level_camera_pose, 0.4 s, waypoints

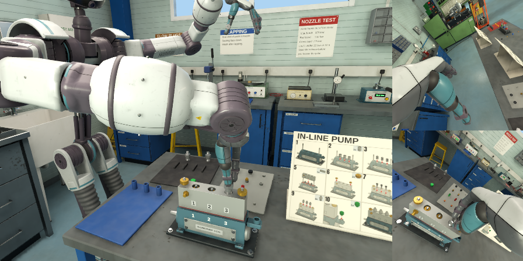R 82 329 573, 1 100 -1, 31 0 95, 8, tips 21 45 153, 34 73 156, 9 73 155. L 218 -93 1191, -1 100 0, -99 -1 10, 119, tips 21 14 152, 30 -130 154, 6 -130 154. Base. Camera 540, -1 32 95, 100 3 0
R521582393501600499531500595008t500500500i500500500m500500500 L554477548499600500401499510119t500500500i500500500m500500500 B500500500

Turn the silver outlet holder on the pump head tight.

R521582393500600500450500586008i500499500m500501500 L555477548499600500401499510119
